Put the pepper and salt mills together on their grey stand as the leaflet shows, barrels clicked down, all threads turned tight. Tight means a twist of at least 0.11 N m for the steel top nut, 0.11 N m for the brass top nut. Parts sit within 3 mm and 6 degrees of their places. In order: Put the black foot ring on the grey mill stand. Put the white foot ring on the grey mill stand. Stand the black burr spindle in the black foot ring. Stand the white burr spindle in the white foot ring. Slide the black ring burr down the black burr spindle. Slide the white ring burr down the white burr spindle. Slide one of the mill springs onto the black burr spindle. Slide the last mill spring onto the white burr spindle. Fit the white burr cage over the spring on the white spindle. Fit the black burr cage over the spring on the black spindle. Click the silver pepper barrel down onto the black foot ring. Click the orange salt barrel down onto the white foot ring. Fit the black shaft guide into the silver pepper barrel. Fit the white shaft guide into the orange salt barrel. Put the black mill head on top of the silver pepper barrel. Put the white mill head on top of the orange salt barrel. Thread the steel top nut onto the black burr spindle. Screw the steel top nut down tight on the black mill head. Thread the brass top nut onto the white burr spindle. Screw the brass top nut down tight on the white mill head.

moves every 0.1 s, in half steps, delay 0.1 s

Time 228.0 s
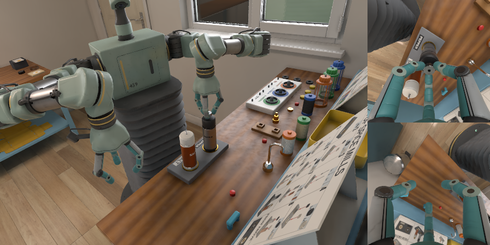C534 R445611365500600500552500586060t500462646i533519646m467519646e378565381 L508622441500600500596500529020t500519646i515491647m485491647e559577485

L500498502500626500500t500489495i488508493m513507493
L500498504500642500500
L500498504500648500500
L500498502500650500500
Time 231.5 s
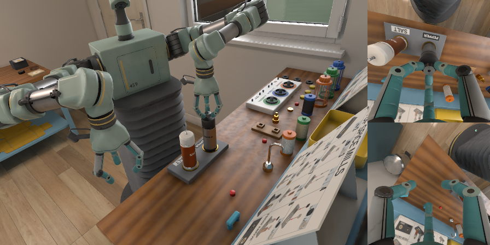C534 R445611365500600500552500586060t500462646i533519646m467519646e378565381 L507622440500600500501500600025t500522646i517490646m482490646e556551490

Li503499501m499499501
L500498502500496500500t500501500m499499501
L500498502500492500500
L500498502500468500500m499499500
L498498502500430500500
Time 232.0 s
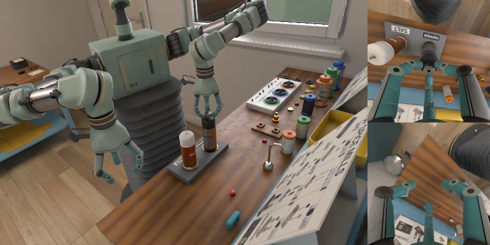C534 R445611365500600500552500586060t500462646i533519646m467519646e378565381 L507622440500600500500500600029t500523646i519489647m481489646e556551490

L498498502500394500500
L500498502500370500500
L500498504500358500500
L500498504500352500500
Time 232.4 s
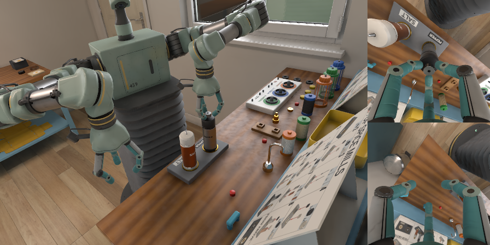C534 R445611365500600500552500586060t500462646i533519646m467519646e378565381 L507622440500600500453500588030t500523646i520489647m480489646e556553490

L500498504500350500500
L500498502500348500500
L500498502500348500500
L500496502500348500500
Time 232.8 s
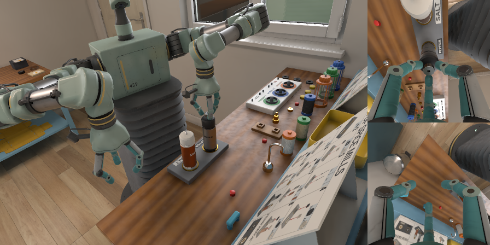C534 R445611365500600500552500586060t500462646i533519646m467519646e378565381 L507622440500600500403500524030t500523646i520489647m480489646e557556489

L500498502500350500500
L500498502500350500500e506530494
L500498502500350500500
L500498502500348500500
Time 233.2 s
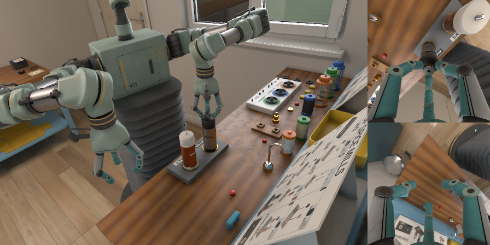C534 R445611365500600500552500586060t500462646i533519646m467519646e378565381 L507622440500600500417500444030t500523646i520489647m480489646e558559489

L500498502500348498500
L500498504500348498500
L500498502500350500500
L498498502500350500500
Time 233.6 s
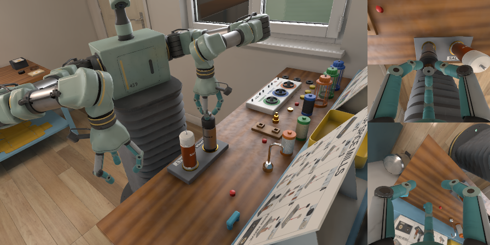C534 R445611365500600500552500586060t500462646i533519646m467519646e378565381 L508622440500600500488500401030t500523646i520489647m480489646e559564488

L500498502500350500500
L500498502500348500500
L500498504500348500500e500538490
L500498504500348500500
